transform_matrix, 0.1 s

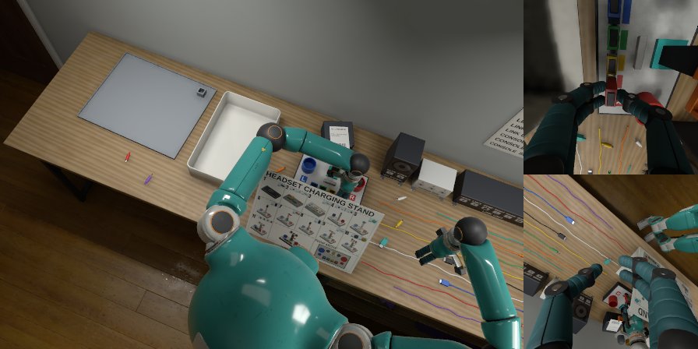R 415 -272 328, -1 -1 -100, -86 50 0, 23, tips 0 -21 146, 12 19 147, -12 20 146. L 516 57 92, 1 -1 -100, 94 34 0, 11, tips 0 15 145, 12 -13 147, -12 -14 147. Base. Camera -167 -38 1492, 34 24 -91, 66 -75 6
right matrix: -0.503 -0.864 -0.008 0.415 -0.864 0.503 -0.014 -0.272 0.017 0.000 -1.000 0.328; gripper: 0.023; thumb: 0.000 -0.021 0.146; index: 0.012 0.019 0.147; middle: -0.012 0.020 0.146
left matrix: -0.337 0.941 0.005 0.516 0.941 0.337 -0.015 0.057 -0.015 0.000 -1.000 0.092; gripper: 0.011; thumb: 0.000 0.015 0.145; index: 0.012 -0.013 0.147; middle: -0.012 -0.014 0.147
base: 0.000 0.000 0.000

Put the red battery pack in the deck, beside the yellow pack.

right matrix: -0.503 -0.864 -0.009 0.415 -0.864 0.503 -0.014 -0.272 0.017 0.000 -1.000 0.328; index: 0.012 0.018 0.147
left matrix: -0.337 0.941 0.005 0.515 0.941 0.337 -0.015 0.058 -0.016 0.000 -1.000 0.089; gripper: 0.000; thumb: 0.000 0.001 0.140; index: 0.012 -0.003 0.143; middle: -0.012 -0.004 0.143
